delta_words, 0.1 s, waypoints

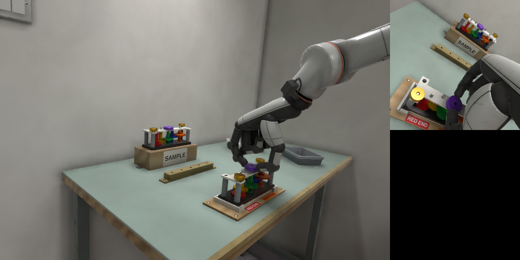R 157 188 573, 0 100 -1, -66 0 75, 14, tips 24 41 155, 25 90 156, 9 63 92, -14 59 82, -31 59 74. Base. Camera 1065, 1 17 99, 100 -7 0

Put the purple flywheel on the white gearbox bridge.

R down 7 tipaway 0 close 14t500503499i500497499m500499501r500500500l501499501 B500500500
